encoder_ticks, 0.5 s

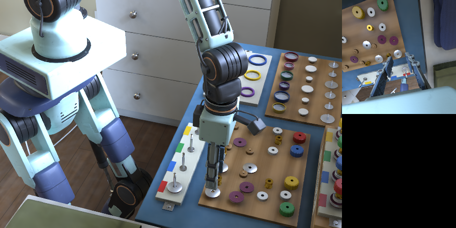R joints -14 40 -22 101 21 43 -40, 531 -23 88, 0 0 -100, 36 -93 0, 43. Torso joints 374. Base. Camera 949 -699 873, -49 61 -62, 78 63 0
1888,2504,1797,3203,2284,2534,1593,43,374,0,0,2048

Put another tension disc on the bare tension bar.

1882,2590,1810,3088,2299,2558,1627,43,374,0,0,2048
